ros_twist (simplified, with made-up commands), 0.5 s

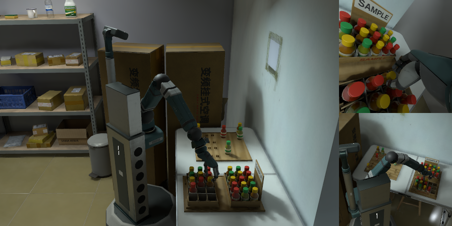R 31 -604 112, -1 -1 -100, -6 -100 1, 37, tips 15 21 124, 21 73 125, 4 73 125. Base. Camera -965 -1462 1063, 59 70 -41, 76 -65 -2

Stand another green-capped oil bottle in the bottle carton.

twist: {linear: {x: 0.113, y: 0.053, z: 0.098}, angular: {x: -0.01, y: 0.00, z: 0.18}}
gripper: {position: 0.038}
thumb: {thumb_x: 0.000, thumb_y: 0.000, thumb_z: 0.000}
index: {index_x: 0.000, index_y: 0.000, index_z: 0.000}
middle: {middle_x: 0.000, middle_y: 0.000, middle_z: 0.000}
cmd_vel: {linear: {x: 0.000, y: 0.000}, angular: {z: 0.000}}
